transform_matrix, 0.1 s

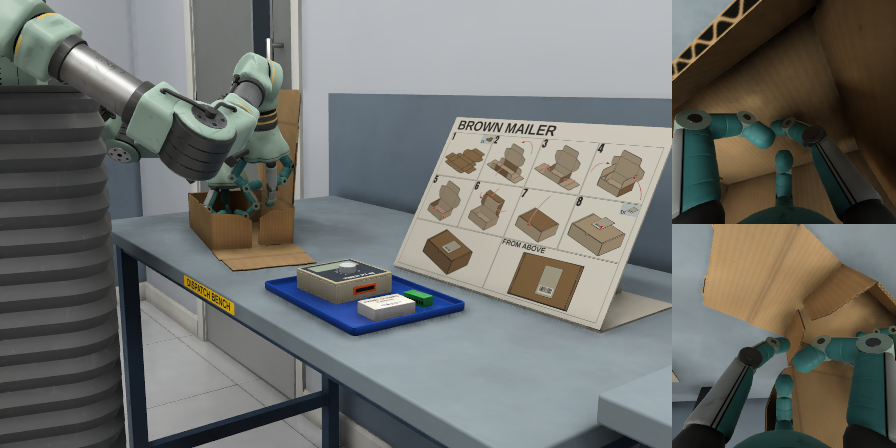R 491 -57 908, 13 25 -96, -7 97 24, 9, tips 0 0 146, 17 9 108, -16 10 108. L 457 184 809, 1 -7 -100, -3 100 -7, 16, tips 0 -10 139, 17 -9 108, -17 -10 109. Base. Camera 187 -1342 1125, 32 93 -20, 95 -33 0
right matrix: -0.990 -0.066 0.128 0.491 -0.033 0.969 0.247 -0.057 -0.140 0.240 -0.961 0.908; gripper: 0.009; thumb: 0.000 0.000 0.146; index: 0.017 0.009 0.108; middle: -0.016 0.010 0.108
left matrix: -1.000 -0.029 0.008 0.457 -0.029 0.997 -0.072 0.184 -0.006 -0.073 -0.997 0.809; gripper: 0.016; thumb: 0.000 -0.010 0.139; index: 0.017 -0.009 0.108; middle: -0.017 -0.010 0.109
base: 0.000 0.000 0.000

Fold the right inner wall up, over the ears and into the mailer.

right matrix: -0.989 -0.061 0.132 0.529 -0.028 0.969 0.245 -0.060 -0.143 0.239 -0.961 0.901; gripper: 0.010; index: 0.016 0.010 0.109
left matrix: -1.000 -0.030 -0.001 0.455 -0.030 0.997 -0.070 0.183 0.003 -0.070 -0.998 0.790; gripper: 0.003; thumb: 0.000 0.000 0.146; index: 0.016 -0.010 0.108
